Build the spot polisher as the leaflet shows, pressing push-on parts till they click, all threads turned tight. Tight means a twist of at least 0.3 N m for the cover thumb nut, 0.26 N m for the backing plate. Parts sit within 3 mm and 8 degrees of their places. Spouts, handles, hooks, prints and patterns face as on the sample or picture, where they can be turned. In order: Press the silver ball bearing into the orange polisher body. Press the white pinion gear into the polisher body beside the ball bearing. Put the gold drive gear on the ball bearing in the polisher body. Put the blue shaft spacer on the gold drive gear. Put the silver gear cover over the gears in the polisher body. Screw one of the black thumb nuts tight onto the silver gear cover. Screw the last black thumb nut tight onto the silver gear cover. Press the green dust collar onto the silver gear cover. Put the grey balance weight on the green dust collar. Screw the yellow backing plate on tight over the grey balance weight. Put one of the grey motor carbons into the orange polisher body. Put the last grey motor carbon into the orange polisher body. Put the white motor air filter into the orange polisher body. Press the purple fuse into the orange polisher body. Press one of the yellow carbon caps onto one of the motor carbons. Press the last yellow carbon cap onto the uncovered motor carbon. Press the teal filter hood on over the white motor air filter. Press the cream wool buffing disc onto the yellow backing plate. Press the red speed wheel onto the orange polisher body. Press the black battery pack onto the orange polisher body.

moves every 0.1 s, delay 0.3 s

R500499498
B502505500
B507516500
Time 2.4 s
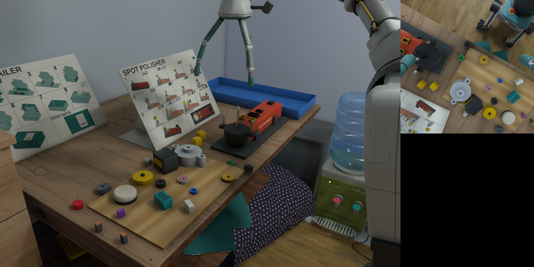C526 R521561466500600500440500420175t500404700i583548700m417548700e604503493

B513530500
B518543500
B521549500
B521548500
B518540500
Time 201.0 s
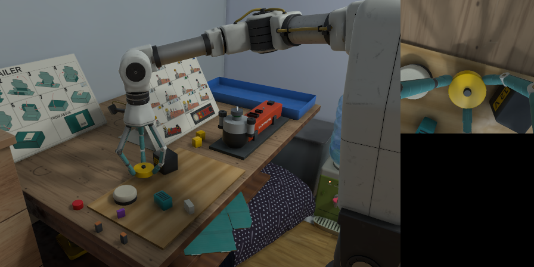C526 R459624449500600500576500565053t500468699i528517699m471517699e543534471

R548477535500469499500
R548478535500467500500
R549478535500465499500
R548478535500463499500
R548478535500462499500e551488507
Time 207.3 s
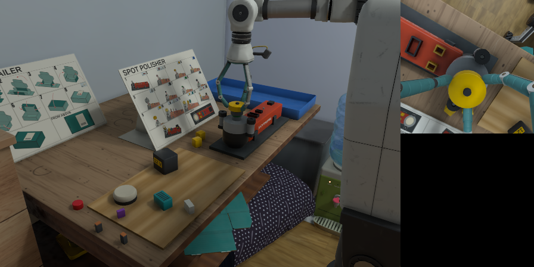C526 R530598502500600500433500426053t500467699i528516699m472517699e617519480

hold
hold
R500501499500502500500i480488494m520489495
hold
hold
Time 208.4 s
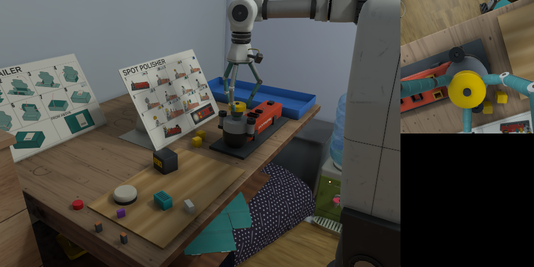C526 R530598502500600500400500491054t500467699i528516699m471517699e616519480

R500498498500435500500t500497500i503501500m497502500
R500498498500430500500m498501500
R500498498500428500500i502501500m498501500e501498500
R500498499500428500500t500498500i502501500
R500498499500428500500t500498501
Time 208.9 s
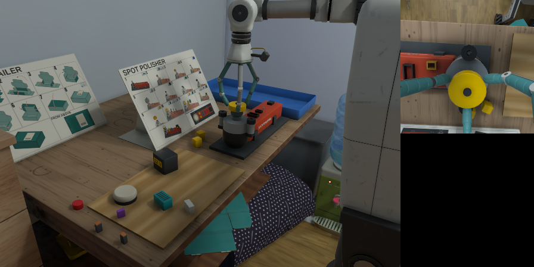C526 R530598502500600500417500444060t500464699i531518699m468518699e616520480

R500498498500429500500
R500499498500429500500
R500498498500428500500m499500501
R500498499500428500500e500498500
R501499499500428500500
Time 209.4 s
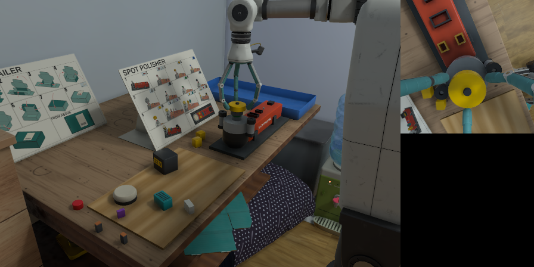C526 R530597502500600500512500401065t500461700i533520699m467519699e616519480

R500499499500428501500
R500499498500428501500
R500498498500429500500
R500498498500429500500
R500499498500428500500e501498500
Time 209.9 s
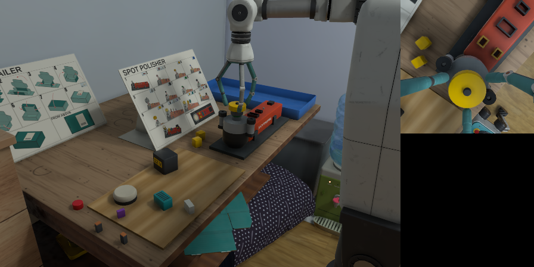C526 R530597502500600500594500465066t500461700i534520699m466519700e616519480

R500499499500428500500
R501498499500428500500
R500498499500428500500
R500499499500428500500
R500499498500429500500
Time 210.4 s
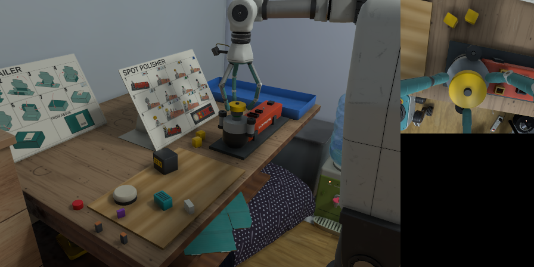C526 R530598502500600500574500567066t500461700i534520699m466519700e616519480

R500498498500429500500
R501498498500431500500t500503500i498499501m503499500e500498500
R501499499500446500500t500505500i496498501m505498500
R500499499500467500500t500505500m505498500
R500499499500495500500t500505500i495497500m505497500
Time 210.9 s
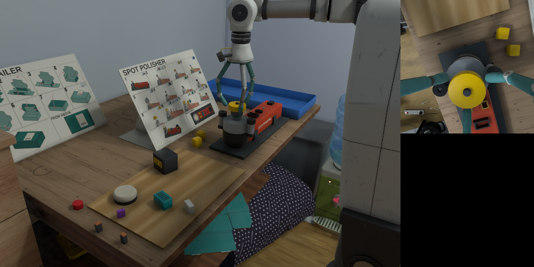C526 R530597502500600500474500597066t500461700i534520699m466519700e616520480

R500499498500519500500t500506500i495497500m505497500
R500498498500543500500t500501500i499499500m501499500
R500498498500559500500t500506498i492496498m508494498
R500499499500568500500t500512496i484491495m515490495
R500499499500572500500t500516496i479488494m521487494e500500500
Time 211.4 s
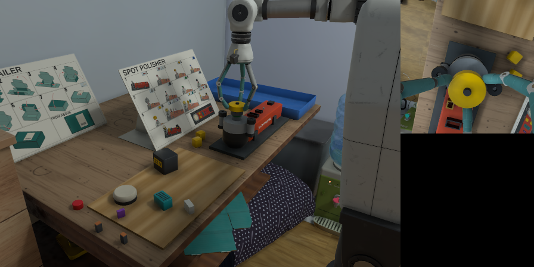C526 R530597502500600500444500583054t500467700i529517700m471517700e616519480

R500498498500573500500
R500498498501573500500i480489494m519488494
R500498498501573500500
R500498498500573500500e501498500
R500498499500573500500
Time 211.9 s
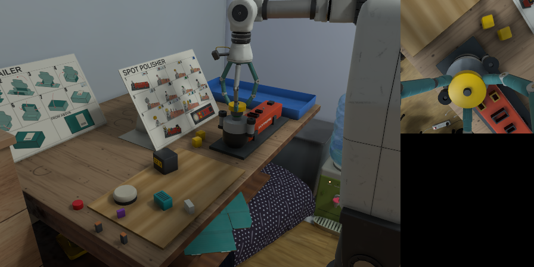C526 R530598502500600500533500594052t500468699i528516699m472517699e616519480

R500498499500572500500
R500498498501572500500
R500498498501573500500
R500498498500573500500
R500498499500573500500
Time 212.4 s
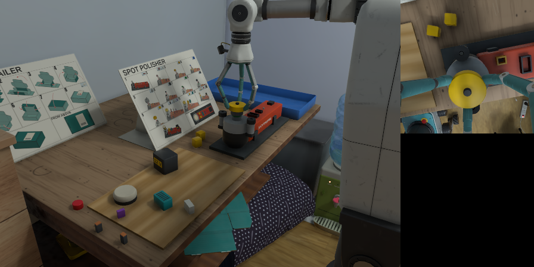C526 R530598502500600500599500513052t500468699i528516699m472517699e616519480

R500498499500573500500i479490494m519487494e500498500
R500498498500573500500
R500498498500573500500
R500498498500572500500
R500498498500572500500
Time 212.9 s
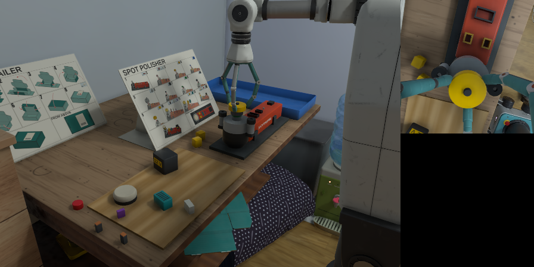C526 R530598502500600500556500417052t500468699i528516699m472517699e616520480

R500498498500573500500
R500498498500573500500e500500500
R500498498500572500500
R500498498500565500500
R500498498500555500500
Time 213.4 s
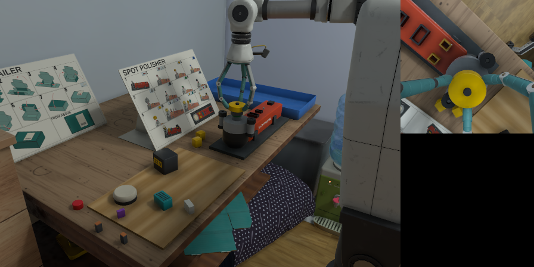C526 R530598502500600500451500413052t500468699i528516699m472516699e617520480

R500498498500536500500
R500498499500518500500
hold
hold
hold
